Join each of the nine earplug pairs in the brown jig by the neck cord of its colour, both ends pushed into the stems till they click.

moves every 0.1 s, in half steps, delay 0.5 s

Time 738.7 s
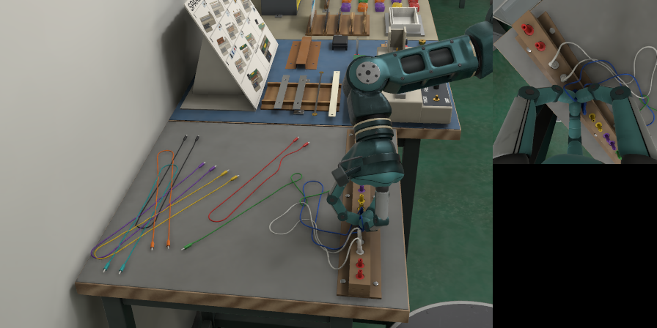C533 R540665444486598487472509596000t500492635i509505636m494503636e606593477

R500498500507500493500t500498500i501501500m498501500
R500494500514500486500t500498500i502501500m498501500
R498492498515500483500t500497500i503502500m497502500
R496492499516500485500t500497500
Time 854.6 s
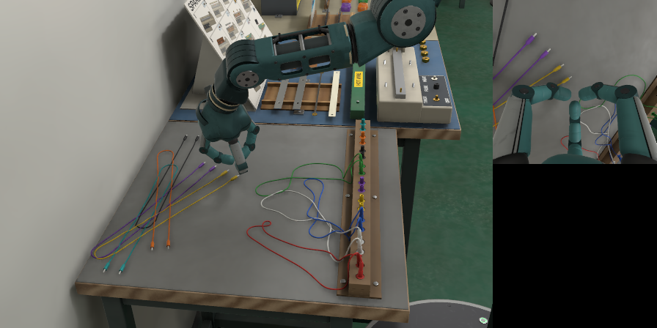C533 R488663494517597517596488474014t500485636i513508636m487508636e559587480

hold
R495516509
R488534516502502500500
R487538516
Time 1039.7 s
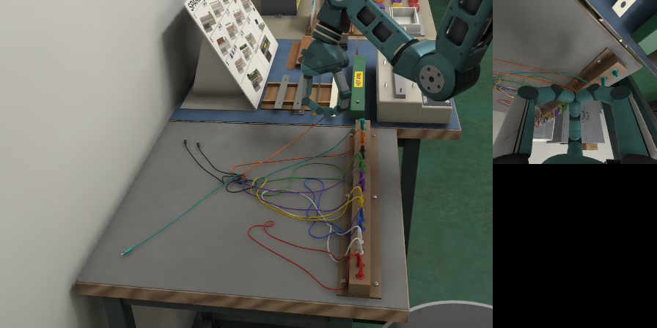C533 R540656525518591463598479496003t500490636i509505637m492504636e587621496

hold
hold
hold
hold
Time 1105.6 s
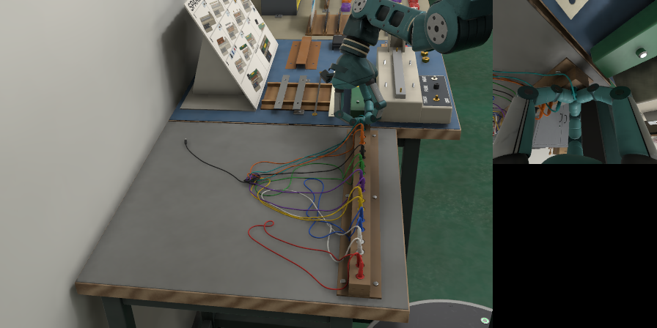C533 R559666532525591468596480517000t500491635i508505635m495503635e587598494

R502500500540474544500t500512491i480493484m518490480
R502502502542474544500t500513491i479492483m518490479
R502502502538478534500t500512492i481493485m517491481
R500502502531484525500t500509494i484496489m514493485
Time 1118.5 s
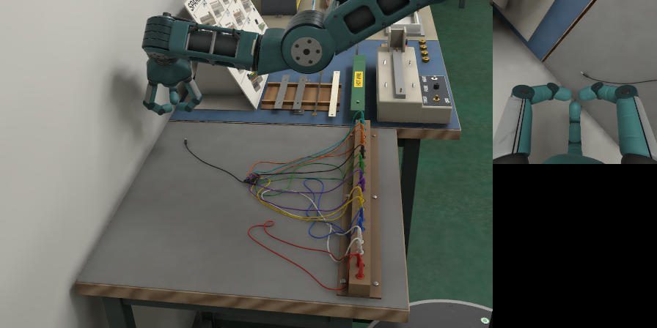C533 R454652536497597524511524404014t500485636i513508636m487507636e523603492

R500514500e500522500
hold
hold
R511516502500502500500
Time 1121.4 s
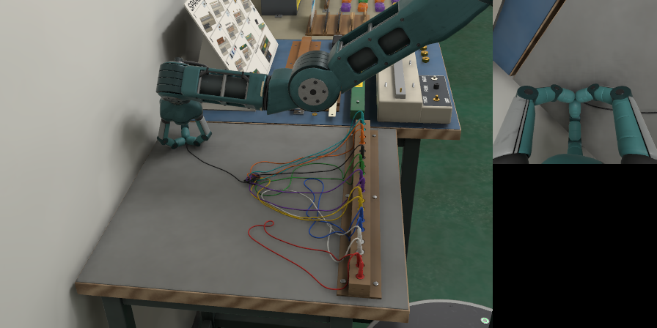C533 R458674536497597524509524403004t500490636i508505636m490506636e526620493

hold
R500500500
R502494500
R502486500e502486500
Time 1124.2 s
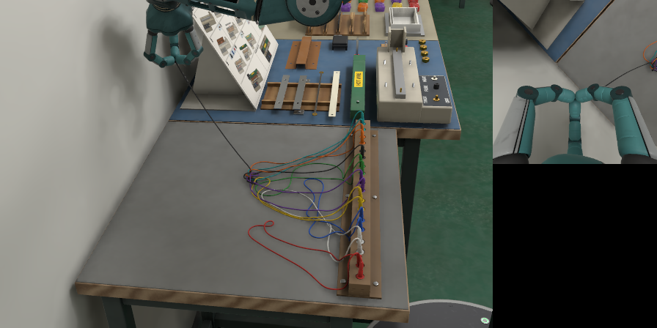C533 R458625536498597524509524403004t500491636i508505636m490506636e526580493

R500462500e500460500
R500466500e502462500
R500474500e502464500
R500484500e502476500
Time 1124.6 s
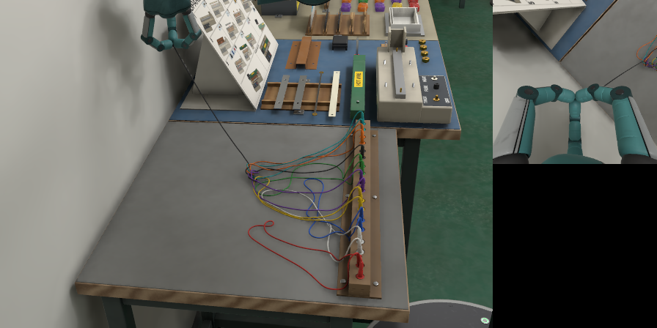C533 R458616536498597524509524403004t500491636i508505636m490506636e526571493

hold
hold
hold
hold
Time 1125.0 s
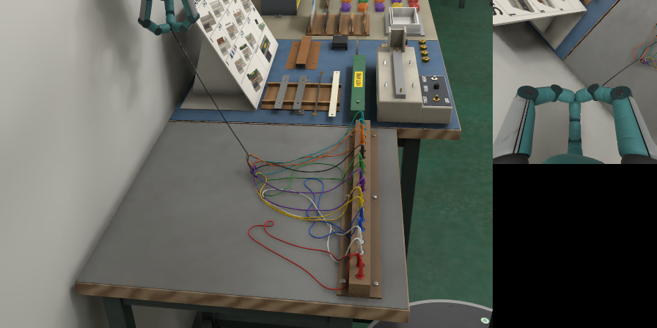C533 R458608536498597524509524403004t500491636i508505636m490506636e526562493

R519510493500498500500
R542526485502494502500
R569542474504492501500
R586552467506490501500
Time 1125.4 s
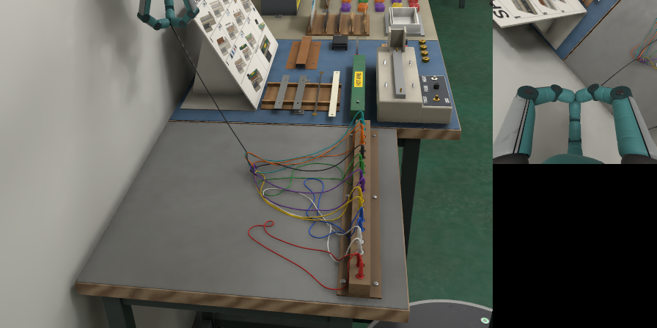C533 R458606536498597524509524403004t500491636i508505636m490506636e526559493

R597562463507488503500
R603566462507486503500
R603568462506486501500
R603566460506488501500
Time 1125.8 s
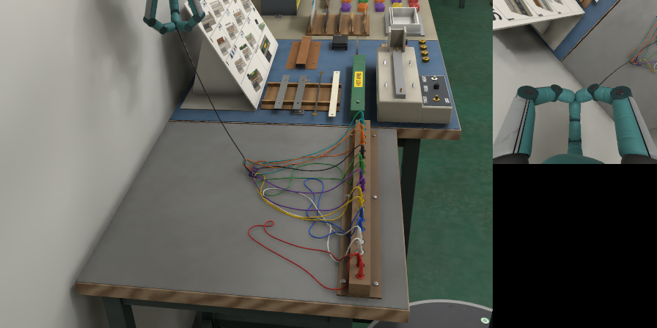C533 R462609535497597525511525404004t500491636i508505636m490506636e531565491

R603566462506488501500
R603568462506486501500
R601568461506486501500
R601566461506488501500
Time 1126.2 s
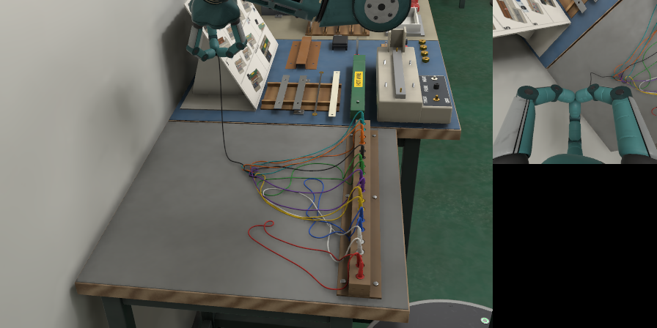C533 R483621527492595529519530406004t500491636i508505636m490506636e555584485

R595562464506488501500
R584558470506490501500
R559548480504494499500
R533538488502496500500
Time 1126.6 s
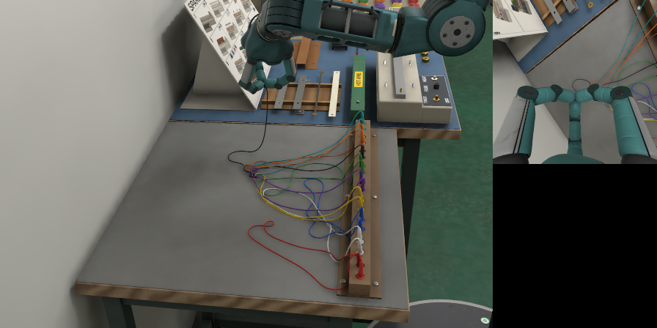C533 R505636519488594533528535410004t500491636i508505636m490506636e583592480

R513522494
hold
R500500500500500498500
hold
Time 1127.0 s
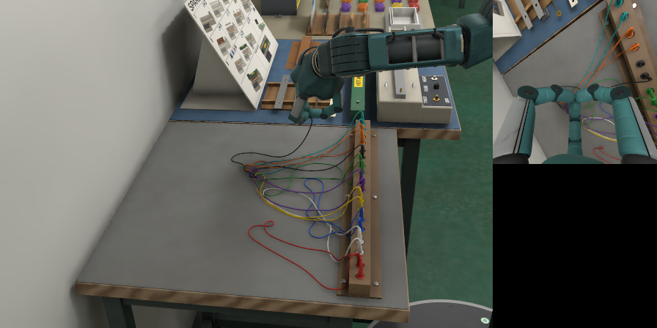C533 R526649511484592536535540415004t500491636i508505636m490506636e606592480

hold
B499500500
R498500500 B491500500
Rt500505496i495498496m508497495 B476500500
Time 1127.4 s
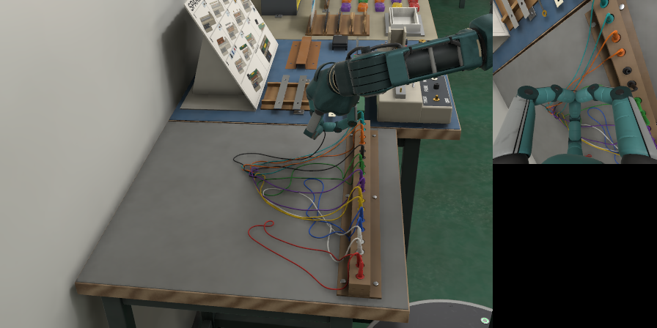C533 R530655509483591537537541416004t500491636i508505636m490506636e609591482

Ri495498496m508497495 B461500500
Ri495498496m508497495 B454500500
Ri494498497m508497496 B455500500
Rm508497496 B464500500
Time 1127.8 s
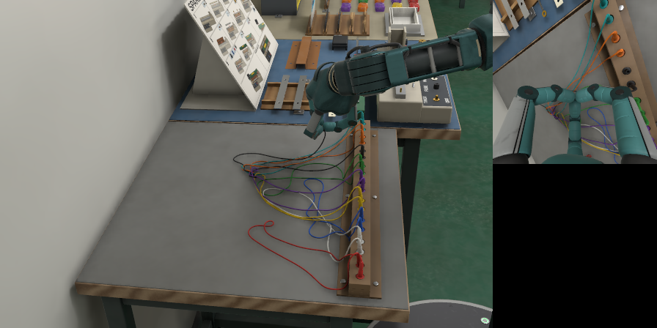C533 R530655509484591537537540416004t500491636i508505636m490506636e609591482

Rm508497495 B479500500
Ri494497496m508497495
Rt500504497i495498496m507498495
Rt500503497i496499497m506498496
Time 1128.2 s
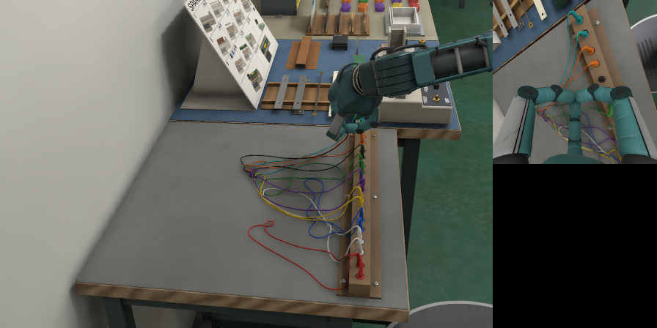C533 R544655507484592537537540416003t500491635i508505636m490505636e623591479

Ri496499497m506498496
Rt500503498m506498497
Ri496499497m506498496
Ri496499497m506498496
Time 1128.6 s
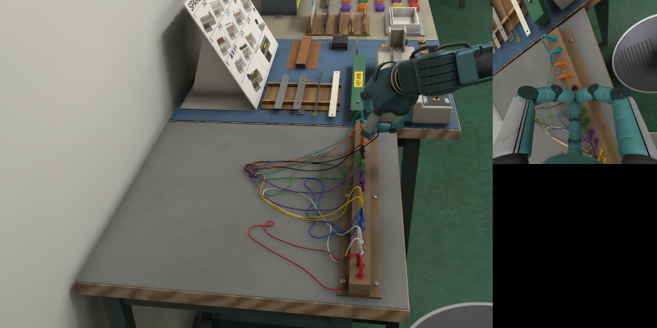C533 R556654505483591537537541416003t500491635i508505636m491505637e634591477

Ri496499497m506498496
Rm506498497
Rm506498497
R496502499i496499497m506498496
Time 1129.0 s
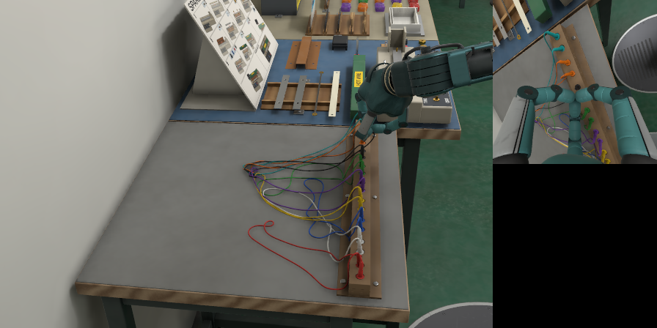C533 R554655505484592537537540416003t500491635i508505636m491505636e633591477

R482506499i496499497m506498496
R468512501i496499497m506498496
R464514502m506498496
R474510500m506498496
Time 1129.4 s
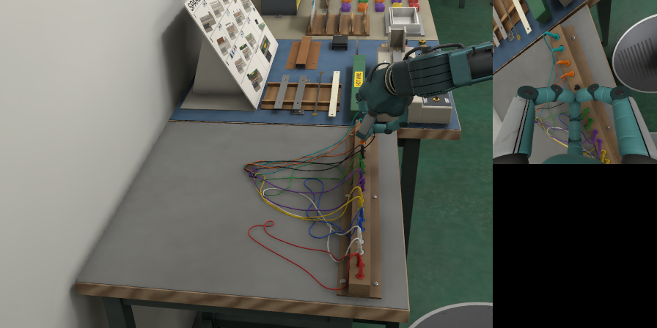C533 R554655505484592537537540416003t500491635i508505636m491505636e633591477

R488504498m506498496
Rm506498496
Rm506498496
Rm506498496
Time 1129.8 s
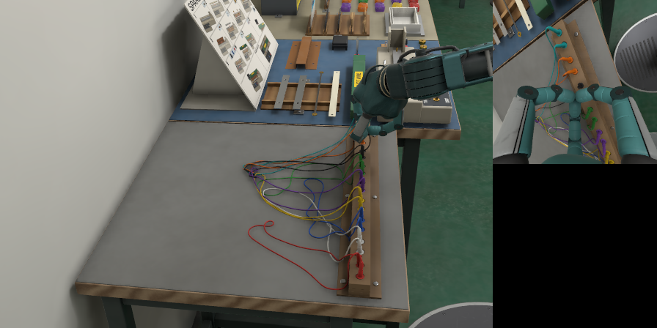C533 R551656505484591537537540416003t500491636i508505636m491505636e629592477

R500500502m506498496
R506512511m506498496
R514524520500500502500m506498496
R516528520m506498496
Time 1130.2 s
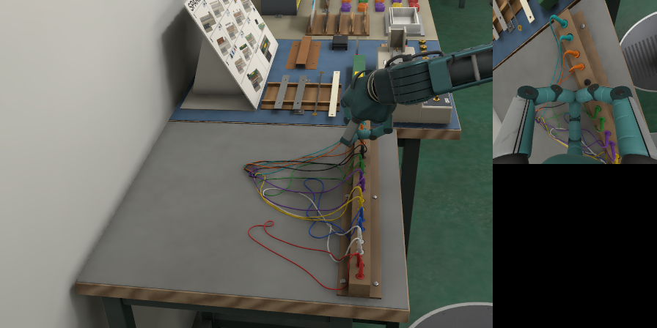C533 R547658505484592537537540416003t500491636i508505636m491505636e626593476

R513526514m506498496
R508520509m506498496
R502514502
R500512500
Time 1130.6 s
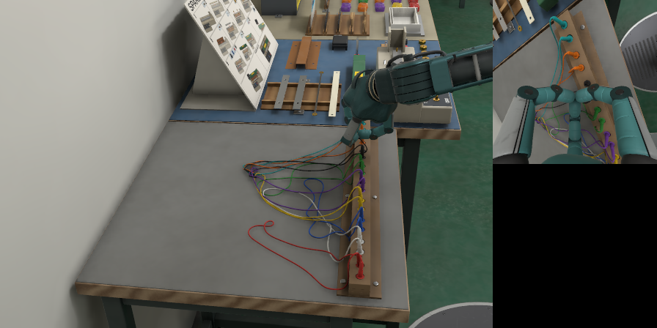C533 R548659506484592537537540416003t500491636i508505636m491505636e626593476

R502514500i495497497m506497497
R504516499t500504498i495497497m506496497
R504518497t500504497i494497496m507496496
R503518495i494497497
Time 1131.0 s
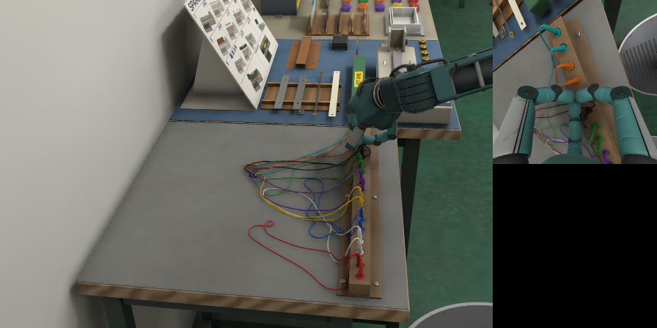C533 R550664510483591537537541416003t500491636i508505636m491505636e627592476

R505516493
R507512491
R508510486
R508508485
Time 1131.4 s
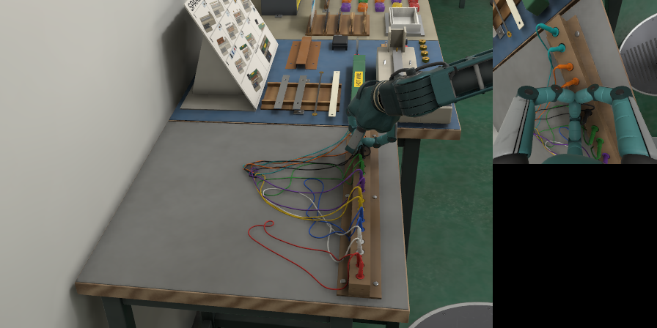C533 R550665510483591537537541417003t500491635i508505635m491505635e626592476

R509508482
hold
hold
hold
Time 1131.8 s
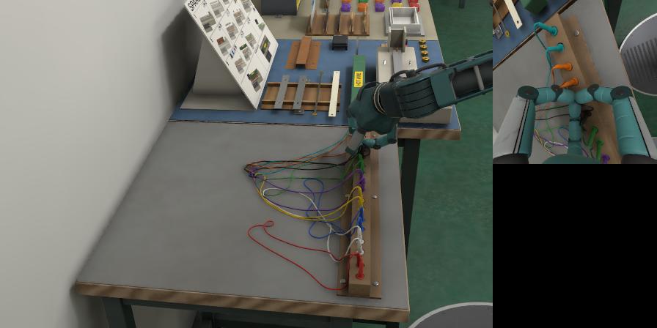C533 R550666509483591537536541416002t500491635i508505634m491505634e626593476

R507504493
R504500499
R502494502
R502488502
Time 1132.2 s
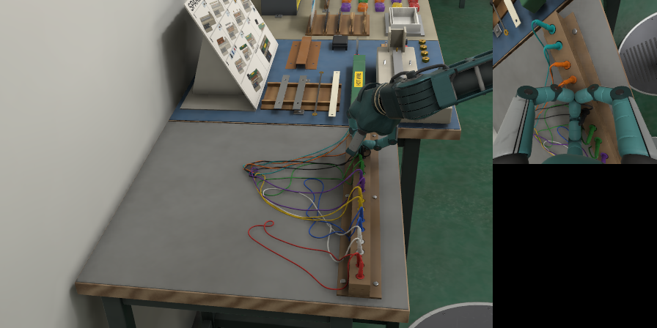C533 R550666508483591537536541416003t500490637i508505635m491505636e627593476

hold
R502498500
R502504500
R500510500
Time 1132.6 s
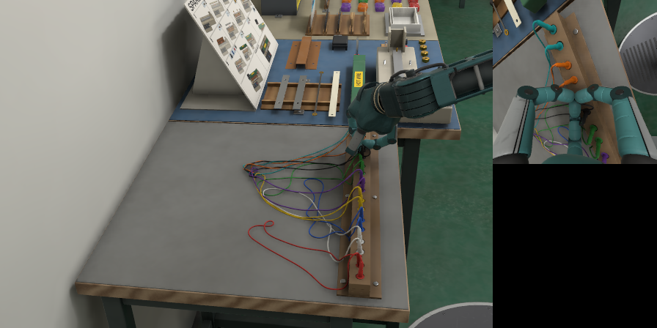C533 R550666509483591537537541416003t500490636i508505635m491505636e627593476

R500512498
R502514498
R502516498
R502516498
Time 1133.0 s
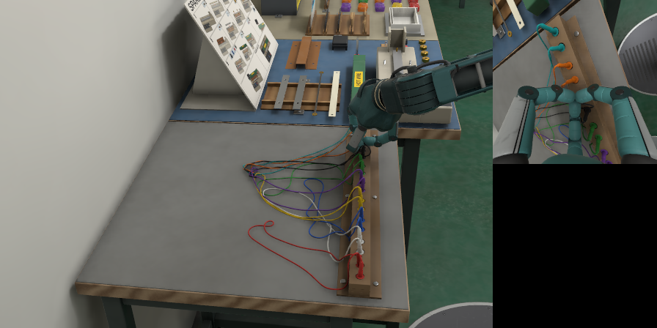C533 R551664509483591537537541416003t500491636i508505635m491505636e627592476

R503514493
R507510491
R508506488
R508504486
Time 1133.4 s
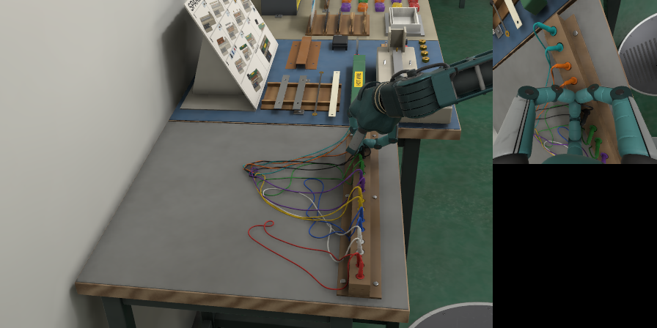C533 R551666509483591537537541417002t500491636i508505635m491505635e627592476

hold
R508504488
hold
hold
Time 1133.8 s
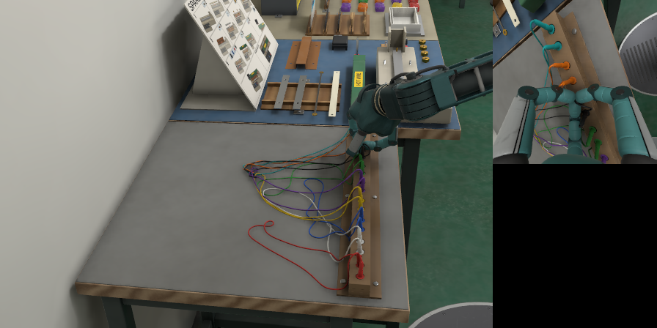C533 R550667509483591537537541416002t500491635i508505635m492505634e626593476

Rt500506496i491495493m507496495
Rt500511492i485491487m513492489
Rt500515488i481489482m518490484
Ri480489482
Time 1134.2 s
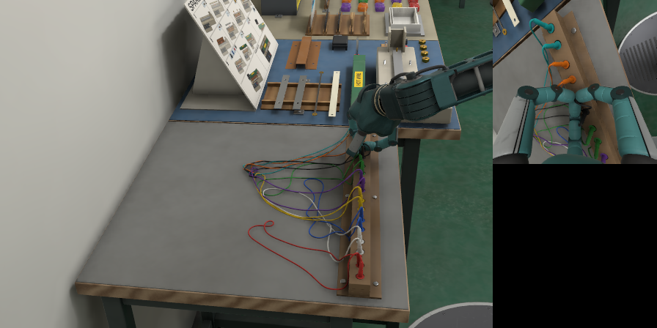C533 R550666508483591537536541416002t500491636i509505636m493504635e626593476

R507500493
R504496499
R502488502502498500500t500514488m519489483
R500478502502500500500
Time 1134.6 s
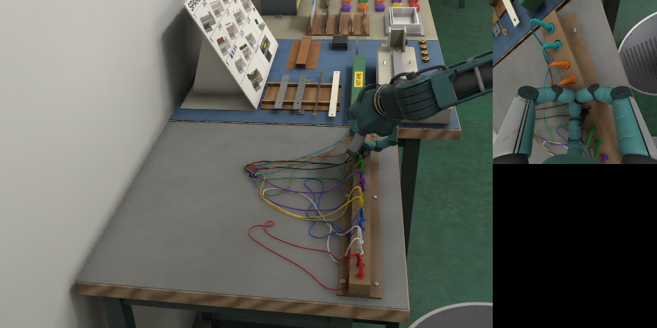C533 R550666508483591537536541416001t500491636i509505636m493504635e626593476

R500466502498504502500
R500460502491512506500
R500472502477530510500
R500490500466550514500
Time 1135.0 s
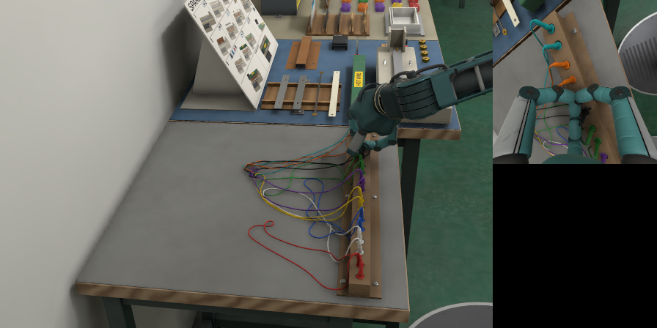C533 R550666508483591537537541416000t500492636i508505635m492504635e627593476

R500498498460560515500
R501500496460560513500
R502500498459560509500
R502500500458562503500
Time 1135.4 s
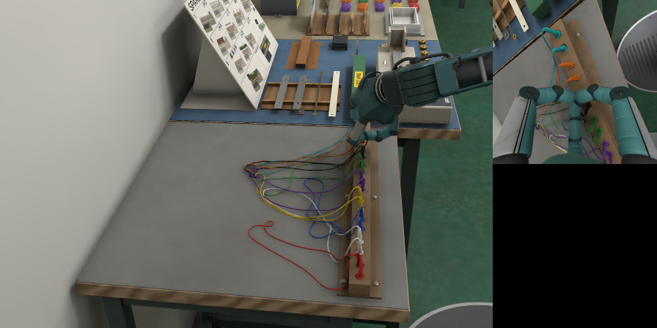C533 R551660509483592535533539414000t500492636i508505635m493504635e629592476

R500500498457562499500
R502500498459558497500
R502500498467548495500
R500500500477536494500
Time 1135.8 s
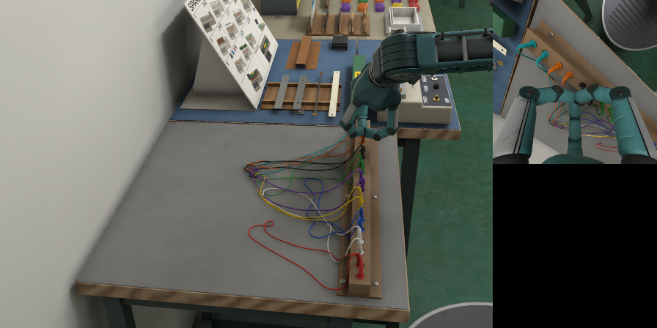C533 R551658508483597515491514401000t500492636i508505635m493504635e624593475

R500500500487520496500
hold
hold
hold
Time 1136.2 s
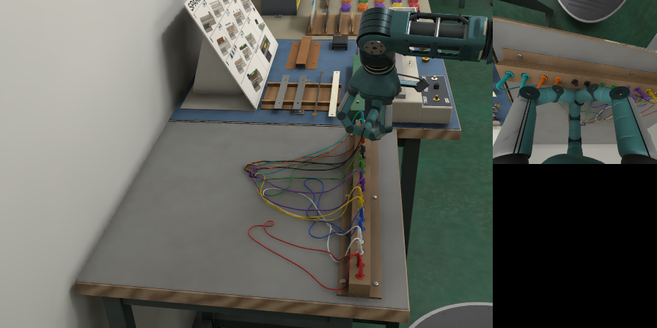C533 R551659507483598491448483416000t500492636i508505635m493504635e615593476

hold
R497506496507498491500
R497514492512498486500
R499518494509500490500
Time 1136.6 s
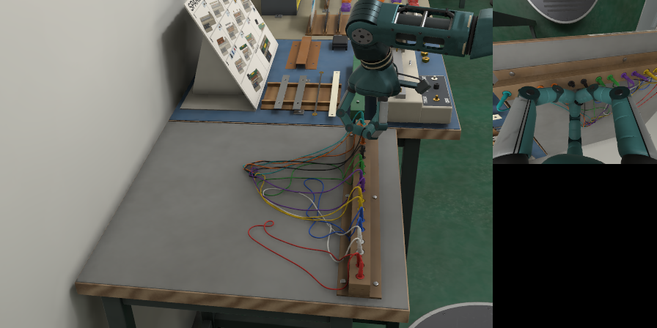C533 R552659506483597483433476429000t500492636i508505635m493504635e610593478

R502520498
R500516500
R500510502
R500506502
R498504502
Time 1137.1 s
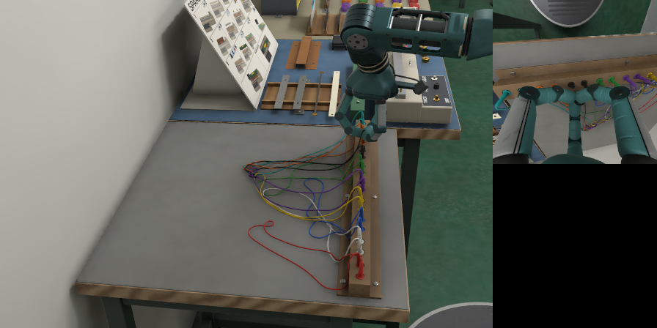C533 R551660505488599487433483428000t500492636i508505635m493504635e608592478

R498506502
hold
R500508500
R500510500
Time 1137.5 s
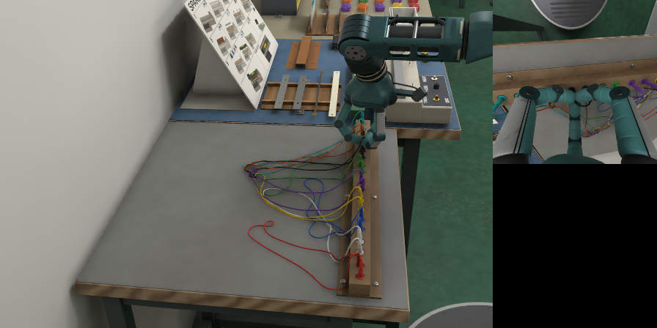C533 R551663505490599489433485428000t500492636i508505635m493504635e607592479

R502510498
R502512498
R500512498
R500512498
